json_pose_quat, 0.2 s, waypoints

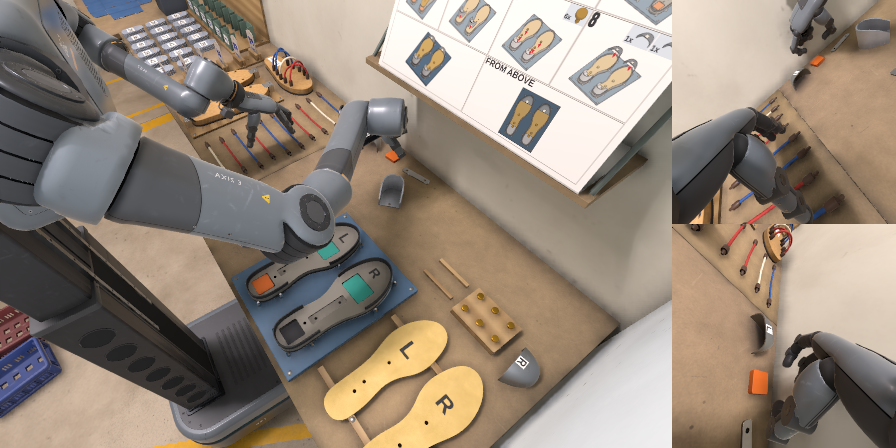R 675 -14 907, 40 -10 -91, 36 93 6, 30, tips 17 14 108, 27 78 109, 6 44 75, -13 40 66. L 409 191 924, -1 0 -100, -100 0 1, 96, tips 17 13 122, 29 -106 123, 6 -107 125, -18 -107 121. Base. Camera 199 -577 1529, 27 54 -79, 86 -51 -6
{"right": {"position": [0.675, -0.014, 0.907], "rotation": [0.210, 0.186, 0.960, -0.009], "gripper": 0.030, "thumb": [0.017, 0.014, 0.108], "index": [0.027, 0.078, 0.109], "middle": [0.006, 0.044, 0.075], "ring": [-0.013, 0.040, 0.066]}, "left": {"position": [0.409, 0.191, 0.924], "rotation": [0.003, 0.707, -0.707, -0.002], "gripper": 0.096, "thumb": [0.017, 0.013, 0.122], "index": [0.029, -0.106, 0.123], "middle": [0.006, -0.107, 0.125], "ring": [-0.018, -0.107, 0.121]}, "base": [0.000, 0.000, 0.000]}

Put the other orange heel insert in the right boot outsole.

{"right": {"position": [0.683, -0.005, 0.902], "rotation": [0.207, 0.150, 0.967, 0.004], "thumb": [0.017, 0.015, 0.107], "ring": [-0.013, 0.040, 0.067]}, "left": {"position": [0.408, 0.191, 0.924]}}
